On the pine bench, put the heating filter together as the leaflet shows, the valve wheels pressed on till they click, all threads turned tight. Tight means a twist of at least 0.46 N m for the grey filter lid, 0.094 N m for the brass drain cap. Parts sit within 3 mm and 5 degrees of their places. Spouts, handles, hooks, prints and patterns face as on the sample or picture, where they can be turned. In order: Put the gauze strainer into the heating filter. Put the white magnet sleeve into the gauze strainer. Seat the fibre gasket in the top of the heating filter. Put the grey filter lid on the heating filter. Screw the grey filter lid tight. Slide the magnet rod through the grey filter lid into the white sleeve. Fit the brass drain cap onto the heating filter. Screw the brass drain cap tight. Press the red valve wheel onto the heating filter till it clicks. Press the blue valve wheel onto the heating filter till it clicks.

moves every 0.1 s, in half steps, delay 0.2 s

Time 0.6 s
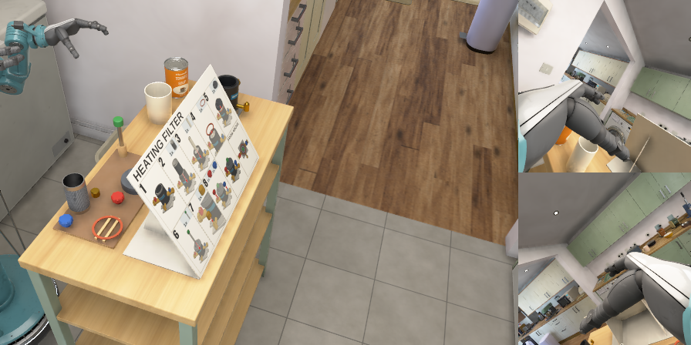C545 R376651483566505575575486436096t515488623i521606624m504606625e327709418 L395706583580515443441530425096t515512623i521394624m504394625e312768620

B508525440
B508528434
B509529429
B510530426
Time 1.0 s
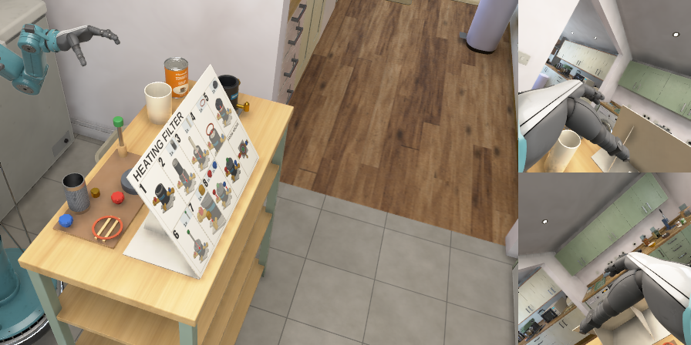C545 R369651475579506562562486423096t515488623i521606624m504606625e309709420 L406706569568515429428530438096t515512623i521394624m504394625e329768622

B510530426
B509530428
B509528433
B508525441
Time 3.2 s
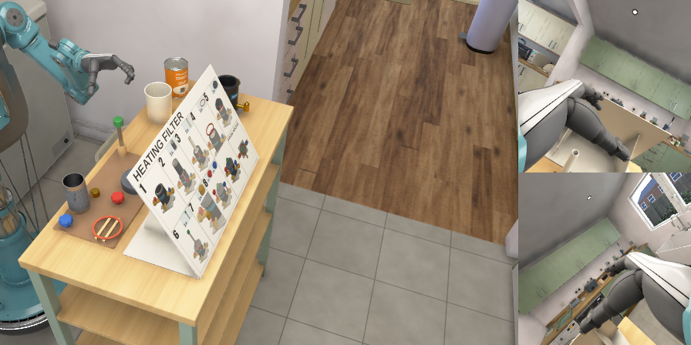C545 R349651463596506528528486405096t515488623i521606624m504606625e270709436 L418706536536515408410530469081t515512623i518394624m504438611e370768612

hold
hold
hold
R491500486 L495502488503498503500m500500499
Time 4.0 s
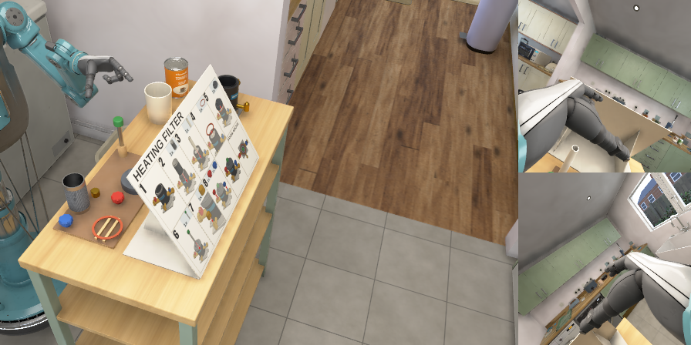C545 R343651454596506528528486405096t515488623i521606624m504606625e263711435 L415710529537522410408525468065t515509624i515400625m506456574e369768605

R430500413e401520511 L458568424515490524500i500506500e516478461
R426498421e414520516 L460572427515490524500t500501500i500506501e519474461
R430498430e443522515 L464574428517492525500t500490501i501519501m500500497e500484449
R445498446 L465574430517492525500t500502499i500501500m500501500e478496439
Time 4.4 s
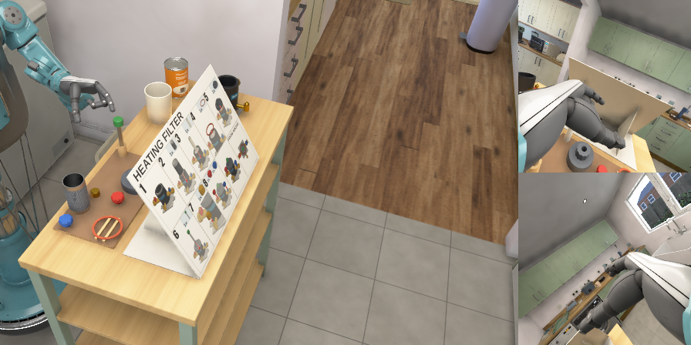C545 R328650437596506528528485405096t515488623i521606624m504606625e242716437 L406725513539538416408513464051t515499626i515410626m506456574e371764594

R461500464 L465572432515492522500t500502498m500500501e465500438
R481500483 L470562444512494519500t500506498e467500447
R495500495 L478550456510494517500t500502499i500498499e475498459
L486534472507496512500t500486501i500514500m500500498e488496474
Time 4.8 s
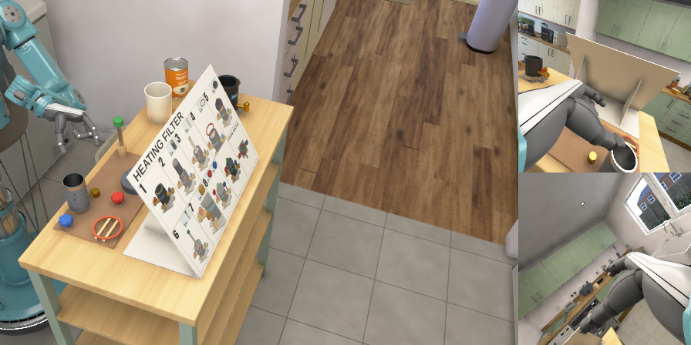C545 R321650430596506528528486405096t515488623i521606624m504606625e239719438 L399738501536551422409504460051t515499625i515410626m506457574e365764582

L492520484t500498500i500499500m500500499e500494490
L498510493501500502500m500500501
Lm500500501
hold
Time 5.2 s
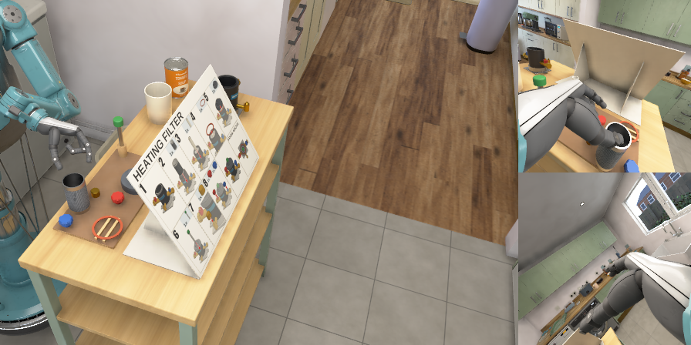C545 R321650430596506528528486405096t515488623i521606624m504606625e239719438 L397743497535556425409500458046t515495625i515412626m506456574e364763579

hold
L499504496
L497512487
L497522479e505494497
L496528472e513490499
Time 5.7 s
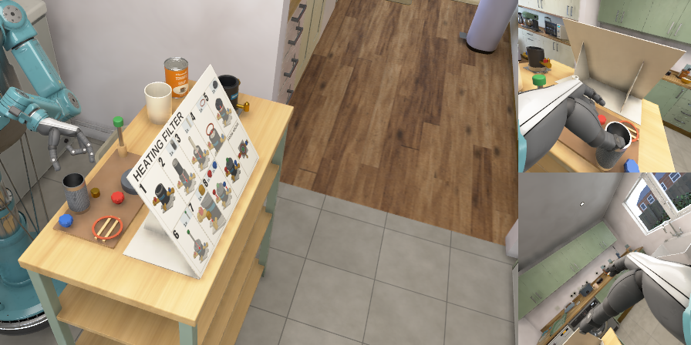C545 R321650430596506528528486405096t515488623i521606624m504606625e239719438 L397744496535556425409500458049t516497624i515409626m506456574e363763578

L500530475e506494499
L502528482e498502500
L500520490
L501510496t500497500i500502500
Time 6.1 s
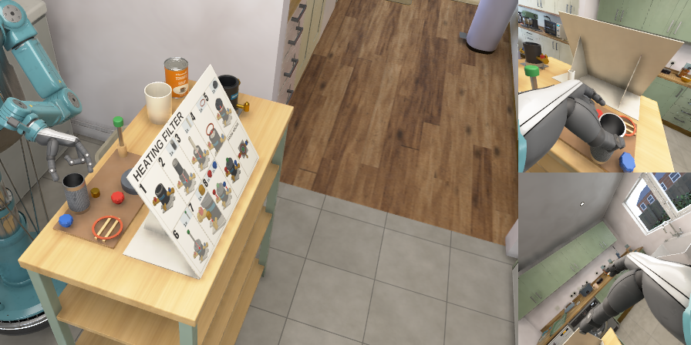C545 R321650430596506528528486405096t515488623i521606624m504606625e239719438 L397751491535556425409500458049t516497624i515409626m506456574e364762578

L500504498t500495500i500504500
L500504498i500504500
L500502500t500496500i500504500
Lt500496500i500504500
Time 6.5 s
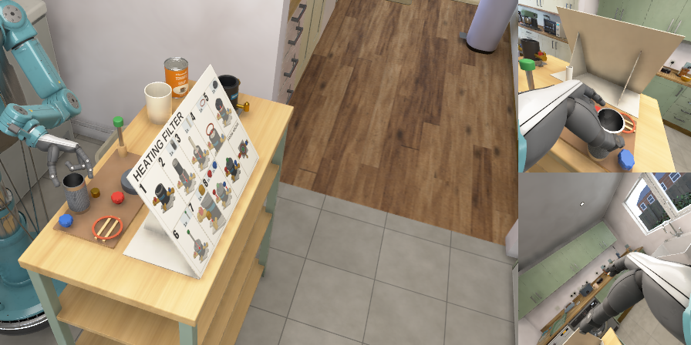C545 R321650430596506528528486405096t515488623i521606624m504606625e239719438 L397752490535556425409500458045t515494624i515412626m506456574e364763578

Lt500496500i500504500
Lt500496500i500505500
Lt500496500i500505500
Li500505500
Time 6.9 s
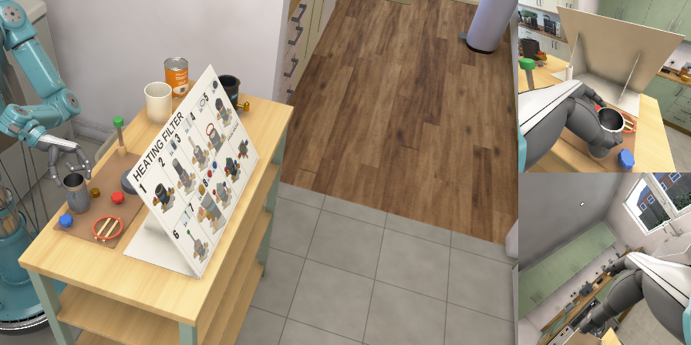C545 R321650430596506528528486405096t515488623i521606624m504606625e239719438 L397752490535556425409500458036t515489624i515418626m506456574e364763578

Lt499500500i500501500
Lt500495500i500505500m500500499
Lt501490499i501509499m500500497
Lt501488499i501511499
Lt501487499i501513499m500500497
L500492500m500500497
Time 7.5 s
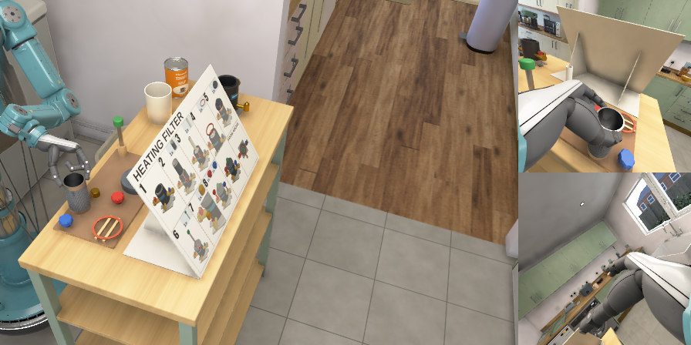C545 R321650430596506528528486405096t515488623i521606624m504606625e239719438 L397752490535556425409500458034t515488624i516420626m506456572e364763578

L503480503t501487499m500500497
L513462515i501512498m500500497
L524446530
L538436548m500500497e537478517
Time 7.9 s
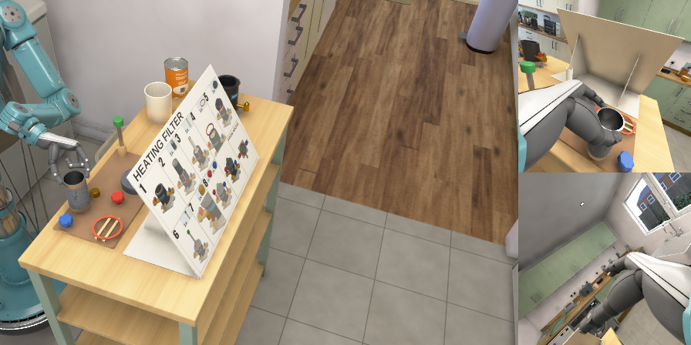C545 R321650430596506528528486405096t515488623i521606624m504606625e239719438 L398748492535556425409500458034t515488625i516421626m506456568e365761578

L549434561e544476529
L557438571m500500497e545480537
L562444576e541484543
L563448579e540482547
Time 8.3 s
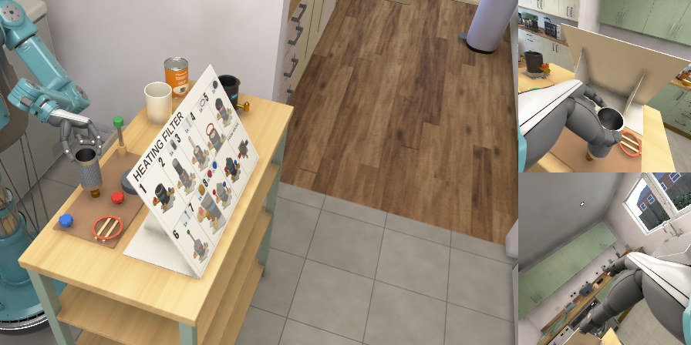C545 R321650430596506528528486405096t515488623i521606624m504606625e239719438 L408735504535556425409500458034t515488625i516421625m506456565e374757583

L563450579m500499498e537480550
L565452581e535480550
L565454581e531480551
L565456581e529478550
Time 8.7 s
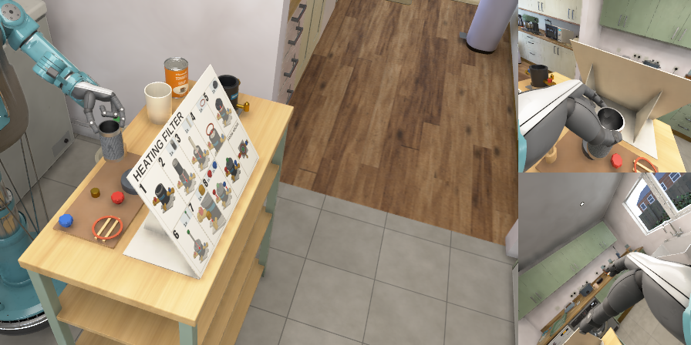C545 R321650430596506528528486405096t515488623i521606624m504606625e239719438 L423723523535556425409500458035t515488625i516421625m506455563e382753593

L565456581e527474552
L567458582
L567458582
L567458582
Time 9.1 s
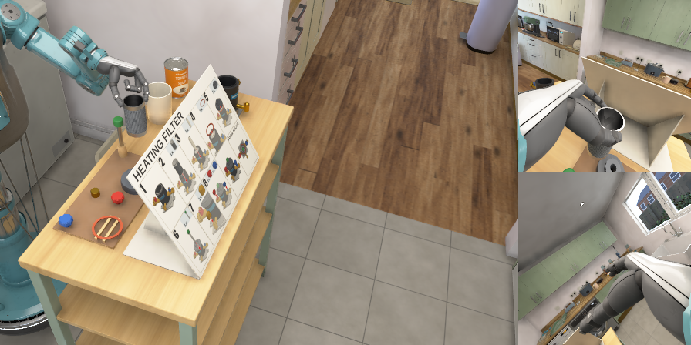C545 R321650430596506528528486405096t515488623i521606624m504606625e239719438 L438714540534556425409500458035t515488625i516421625m506455563e388748604

L567458582
L566462584
L566464584e516466547
L566464584
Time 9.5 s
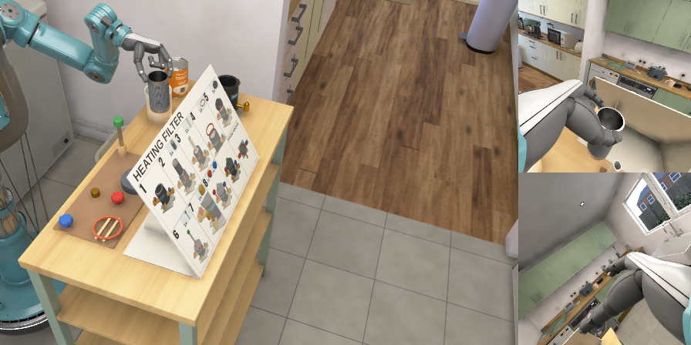C545 R321650430596506528528486405096t515488623i521606624m504606625e239719438 L450706555534556425409500458035t515488625i516421625m506455563e391742613

L568466586
L568472586
L568476586
L570482587
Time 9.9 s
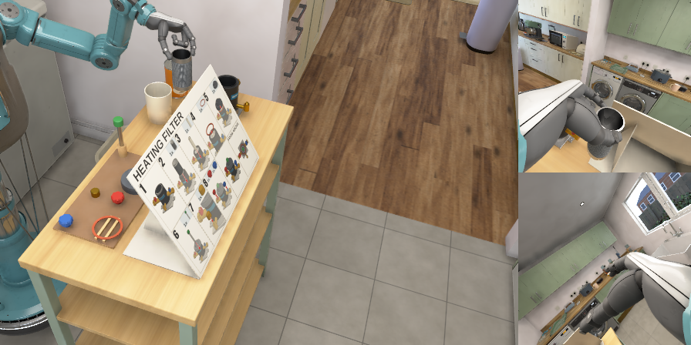C545 R321650430596506528528486405096t515488623i521606624m504606625e239719438 L465699574534556425409500458035t515488625i516421625m506455563e394735622

L570488587
L570500587
L568514584
L563534579
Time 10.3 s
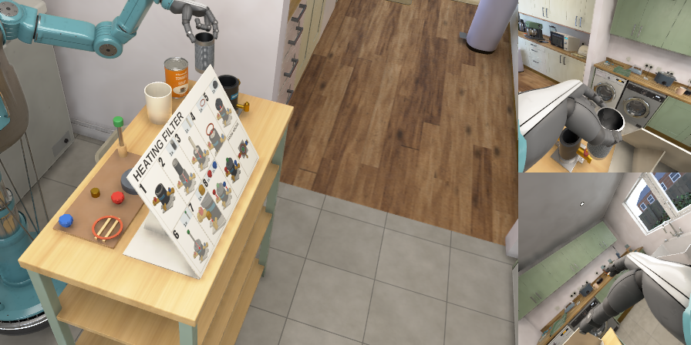C545 R321650430596506528528486405096t515488623i521606624m504606625e239719438 L482697594534556425409500459035t515488625i516421625m506455563e396727628

L555552571
L543566553
L530570536
L518564521
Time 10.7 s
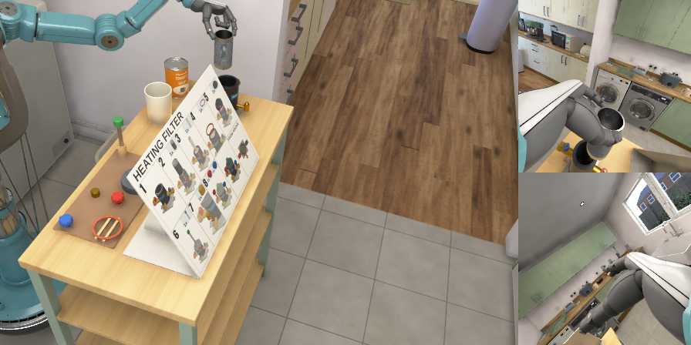C545 R321650430596506528528486405096t515488623i521606624m504606625e239719438 L493708608534556425409500459035t515488625i516421625m506455563e395725632

L508550510
L503534505
L502520500
L500510500
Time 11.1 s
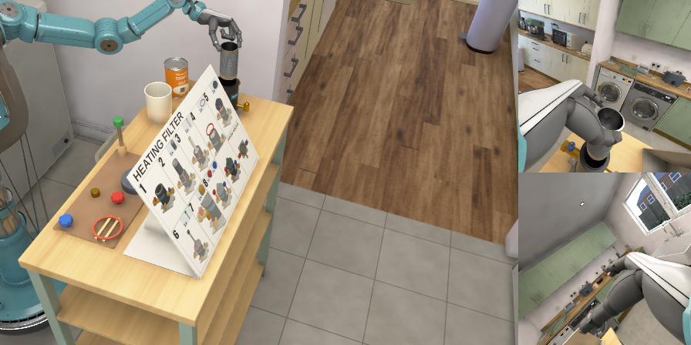C545 R321650430596506528528486405096t515488623i521606624m504606625e239719438 L495718610535556425409500458035t515488625i516421625m506455563e393730633

hold
hold
L496508501
L492520500
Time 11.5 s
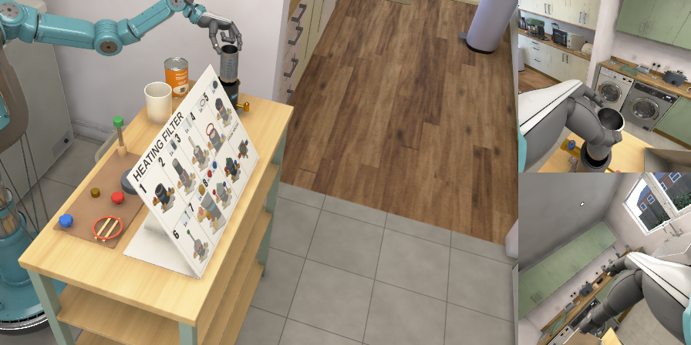C545 R321650430596506528528486405096t515488623i521606624m504606625e239719438 L495719610535556425409500458035t515488625i516421625m506455563e393730633

L494538501
L498552500
L500558500
L500560500
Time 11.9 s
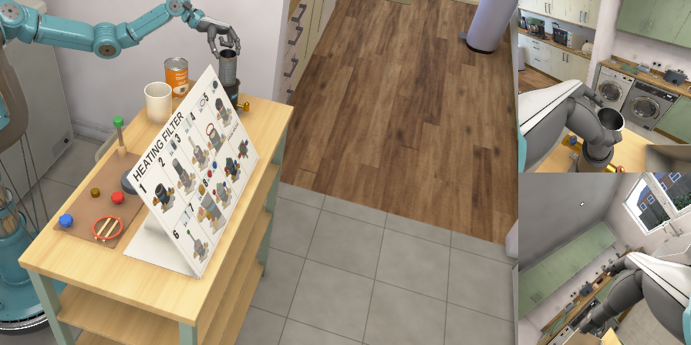C545 R321650430596506528528486405096t515488623i521606624m504606625e239719438 L494726610535556425409500458035t515488625i516421625m506455563e391736634

L498562500
L498560500
L500552500
L500544500
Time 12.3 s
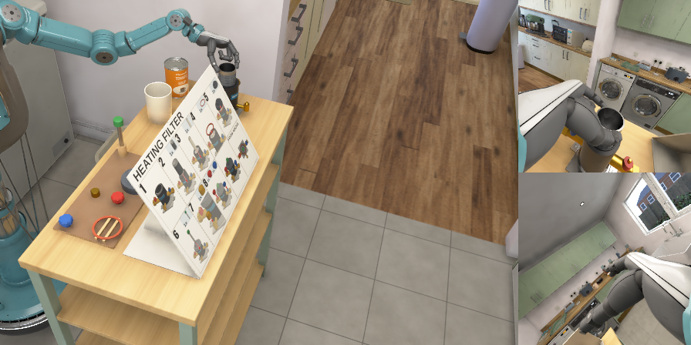C545 R321650430596506528528486405096t515488623i521606624m504606625e239719438 L493739610535556425409500458035t515488625i516421625m506455563e388742634

L500528500
L500516500
hold
Lt501490499i500509499
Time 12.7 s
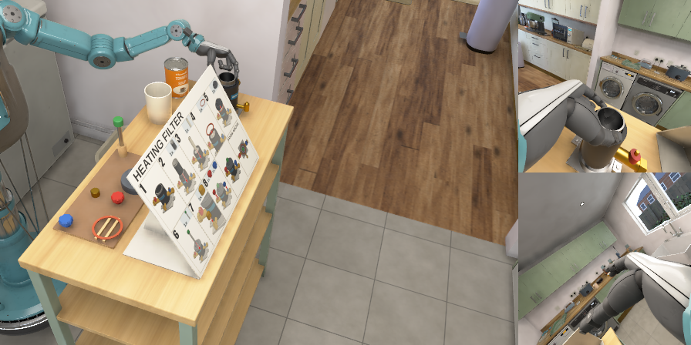C545 R321650430596506528528486405096t515488623i521606624m504606625e239719438 L494746610535556425409500458035t515488625i516421625m506455563e386745634

L500502500t500497500i500503500
Lt500501500i500499500
Lt500501500
Lt500502500i500498500
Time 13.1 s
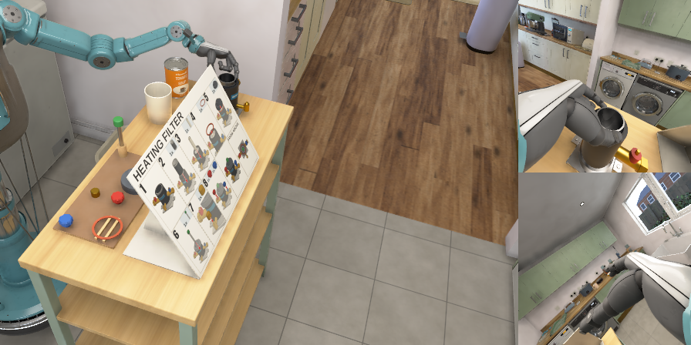C545 R321650430596506528528486405096t515488623i521606624m504606625e239719438 L494746610535556425409500458037t515489625i515419625m506455563e386745634

Lt500502500i500498500
Lt500506500i500494500m500500502
Lt500504500m500501506
Lt500502500m500502507
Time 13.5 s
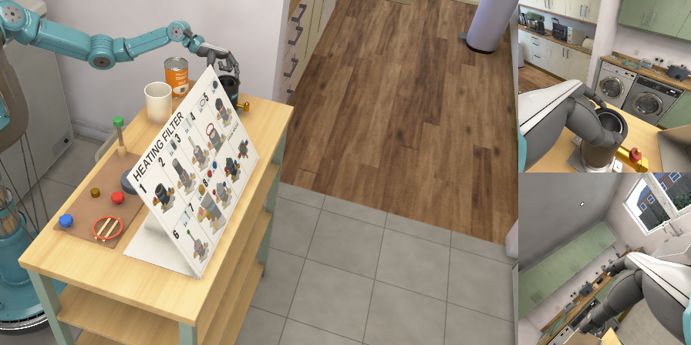C545 R321650430596506528528486405096t515488623i521606624m504606625e239719438 L494746610535556425409500458041t515492625i515417625m506455563e386745634

Lm500501507
L500494500m500500506
L497488497
L486478490
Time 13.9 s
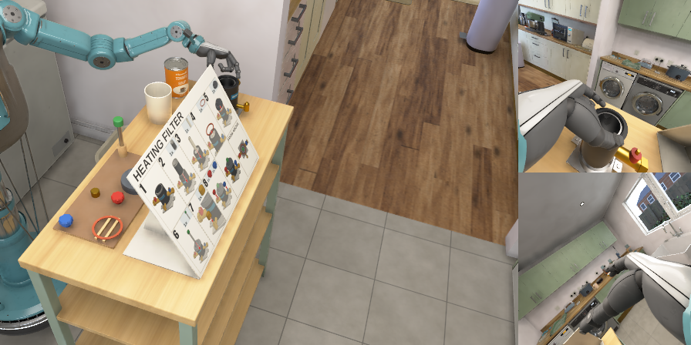C545 R321650430596506528528486405096t515488623i521606624m504606625e239719438 L494746610535556425409500458044t515494625i515413625m506457572e386745634

L469472482t500499500i500503500m500500501e486512515
L448470467t500493500i500508500
L432474451t500490500i500512500
L420484438t500490500i500510500
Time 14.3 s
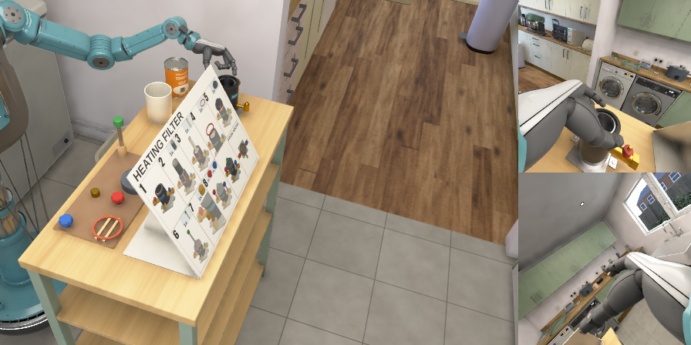C545 R321650430596506528528486405096t515488623i521606624m504606625e239719438 L487740606535556425409500458041t515492625i515416625m506457574e383748636

L416494429t500491500i500505500
L420500421t500501500i500502500
L423502416t500497499i500507499m500500499
L427504411t500498500i500501500m500500501
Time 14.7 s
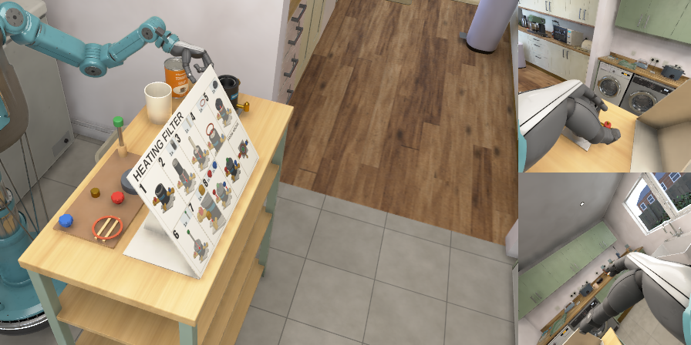C545 R321650430596506528528486405096t515488623i521606624m504606625e239719438 L470738592536556425409501457026t515482625i515425625m506457574e376758635

L432506408t500496500i500503500m500499500
L438508405t500492499i500506499m500500498
L445508403t500499500i500499500m500500501
L454508399m500500501
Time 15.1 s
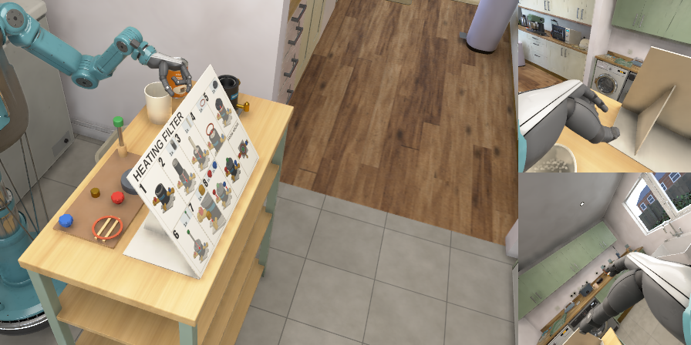C545 R321650430596506528528486405096t515488623i521606624m504606625e239719438 L454740570535556425409500458018t515477624i515431625m506456573e372765627

L461510396
L469508398498502500500
L480510405e500502440
L490508422e501496451
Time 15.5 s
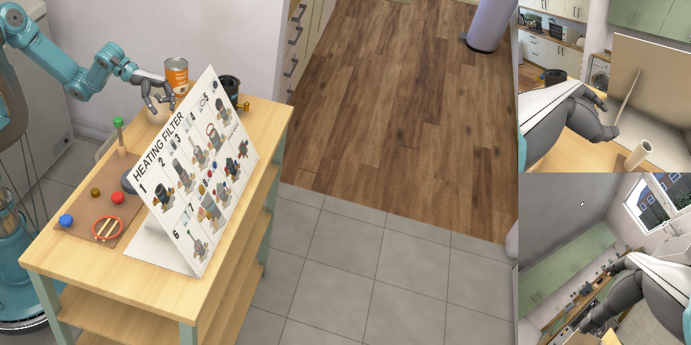C545 R321650430596506528528486405096t515488623i521606624m504606625e239719438 L446741548535555424409500458022t515479624i515427625m506456574e370768613

L496508439e502496459
L499508461e500498473
L501506478e501498486
L502502492
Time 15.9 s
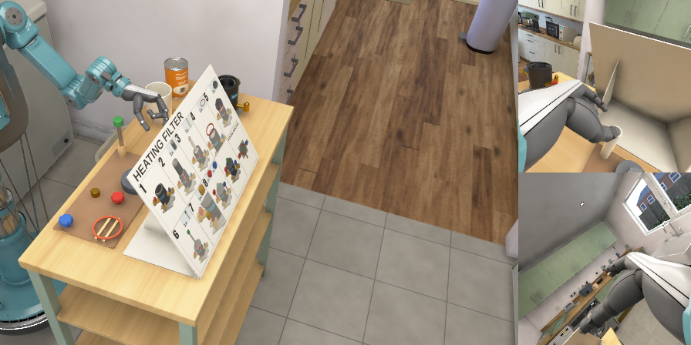C545 R321651430596506528528486405096t515488623i521606624m504606625e239719438 L445743537535556424409500458022t515479624i515427625m506456574e370767604

hold
hold
L501512494
L505526489
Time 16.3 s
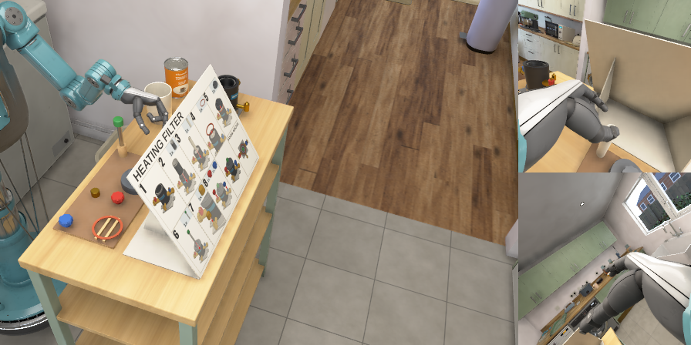C545 R321650430596506528528486405096t515488623i521606624m504606625e239719438 L445743536535555424409500458022t515479624i515427625m506456574e370767603

L505536487
L507538487
L507530489
L504518493t500497500i500502500
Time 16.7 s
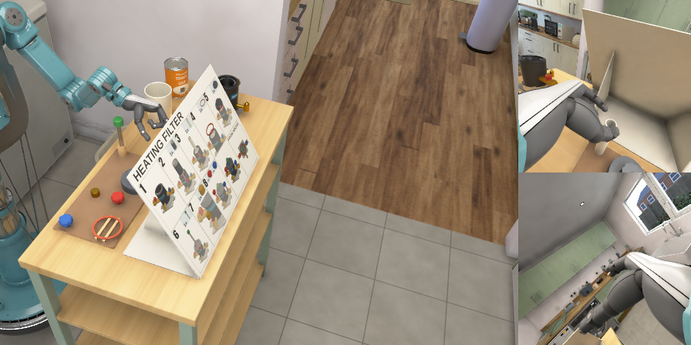C545 R321650430596506528528486405096t515488623i521606624m504606625e239719438 L446751533535555424409500458022t515479624i515427625m506456574e368769603

L501508496t500494500i500504500
L500504498i500504500
L500502500t500495500i500504500
Lt500496500i500504500
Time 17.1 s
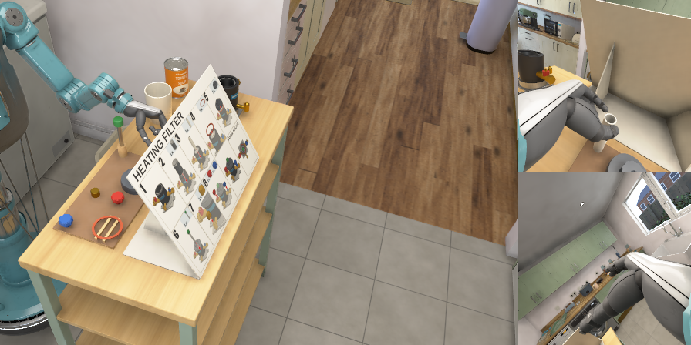C545 R321650430596506528528486405096t515488623i521606624m504606625e239719438 L446753532535555424409500458016t515475624i515430625m506456574e367769603

Lt500496500i500504500
Lt500496500i500505500
Lt500498500i500505500
Lt500497499i500503499
Lt500493498i500506498m500500497
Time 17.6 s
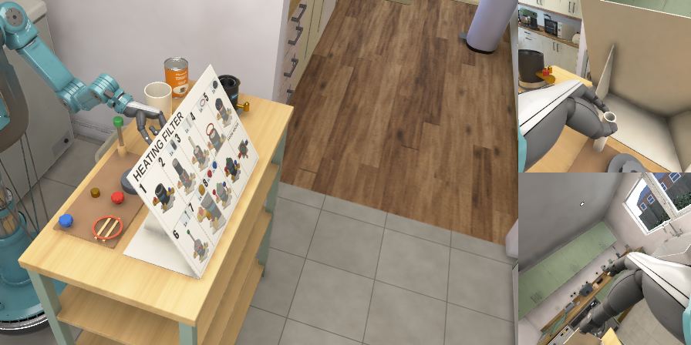C545 R321650430596506528528486405096t515488623i521606624m504606625e239719438 L446753532535555424409500458010t515471625i515434626m506456574e367770603

Lt500489497i501509497
L500498500t501490497m500500497
L500490502t501489497i502510497m500500497
L498480508m500500497
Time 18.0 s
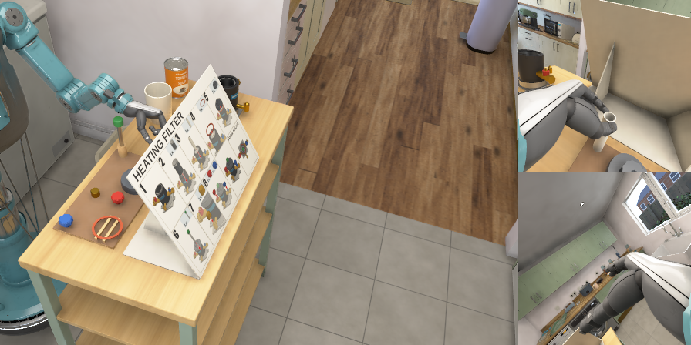C545 R321650430596506528528486405096t515488623i521606624m504606625e239719438 L446753533535555424409500458009t515470624i515435625m506456572e367770603

L498462526m500500497
L501450549
L505446575m500500497e525484543
R500500502 L511448593e525482557
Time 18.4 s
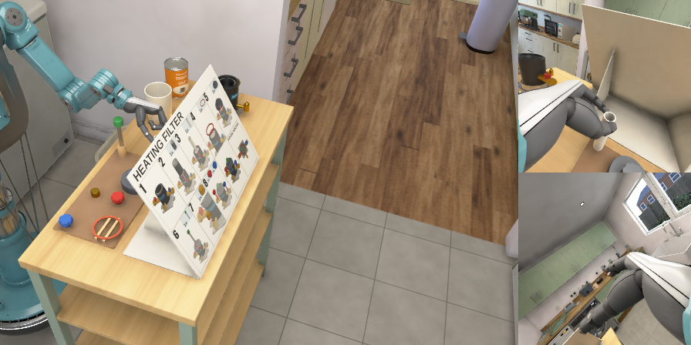C545 R321650430596506528528486405096t515488623i521606624m504606625e239719438 L446747536535555424409500458009t515470624i516435625m507456568e369768605

L521452600e525480559
L530456600m500500497e523478557
L536458599e522474555
L543462597e523470551
